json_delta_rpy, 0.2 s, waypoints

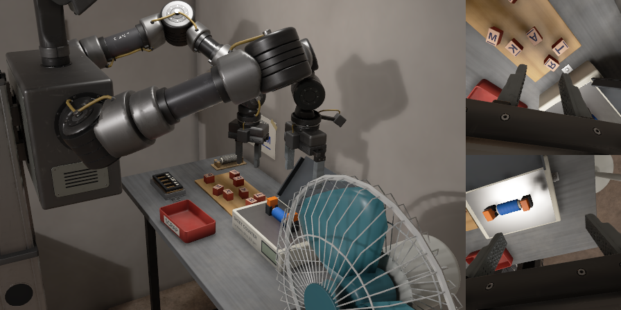R 550 -271 244, 0 0 -100, 0 -100 0, 110. L 567 40 146, 0 0 -100, 60 -80 0, 46. Camera -129 -1255 816, 41 82 -40, 90 -44 0

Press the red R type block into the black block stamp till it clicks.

{"right": {"position": {"x": 0.0, "y": -0.2, "z": 0.1}}, "left": {"position": {"x": -3.8, "y": -23.9, "z": -33.2}, "rotation": {"roll": 0.0, "pitch": 0.0, "yaw": -19.5}}}
